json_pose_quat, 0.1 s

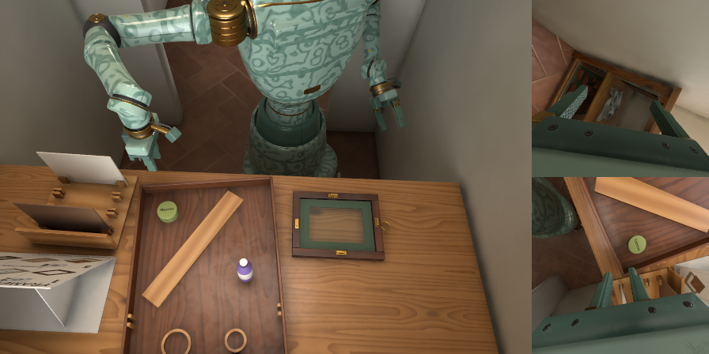R 313 -537 984, 5 -3 -100, 89 -46 6, 29. L 295 265 704, 82 2 -57, 57 2 82, 110. Base. Camera 916 -476 1800, -47 19 -86, 39 92 -1
{"right": {"position": [0.313, -0.537, 0.984], "rotation": [0.026, 0.854, 0.519, 0.014], "gripper": 0.029}, "left": {"position": [0.295, 0.265, 0.704], "rotation": [0.326, 0.617, 0.635, 0.330], "gripper": 0.110}, "base": [0.000, 0.000, 0.000]}

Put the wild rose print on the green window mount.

{"right": {"position": [0.274, -0.589, 0.994], "rotation": [0.017, 0.857, 0.516, 0.003]}}
